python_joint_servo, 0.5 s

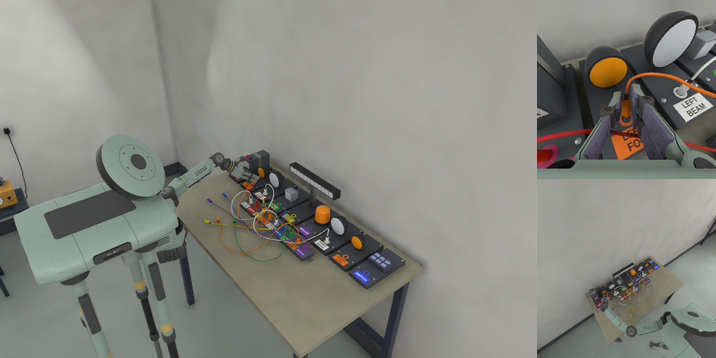R joints -73 88 81 61 58 55 49, 888 358 61, 74 -35 -57, -44 -90 -1, 13. Torso joints 614. Base. Camera -176 -1238 1301, 49 68 -55, 80 -60 -1
arm.servo_j([-1.271, 1.535, 1.418, 1.063, 1.013, 0.960, 0.852])
arm.gripper.move(0.013)
torso.move(0.614)
base.move(0.000, 0.000, 0.000)

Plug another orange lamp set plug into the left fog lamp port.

arm.servo_j([-1.292, 1.528, 1.420, 1.081, 1.015, 0.961, 0.855])
arm.gripper.move(0.000)
